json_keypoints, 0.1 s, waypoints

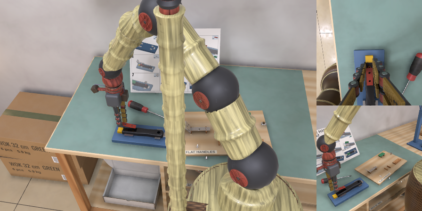R 390 482 89, 0 1 -100, 100 -2 0, 17. Camera -504 127 1080, 70 15 -70, 15 -99 -6
{"arm": {"points": [389.3, 480.6, 208.8, 371.1, 482.5, 88.7, 407.9, 481.8, 88.8]}}

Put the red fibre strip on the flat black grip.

{"arm": {"points": [389.8, 481.9, 199.0, 375.7, 485.0, 78.9, 405.1, 484.3, 79.1]}}
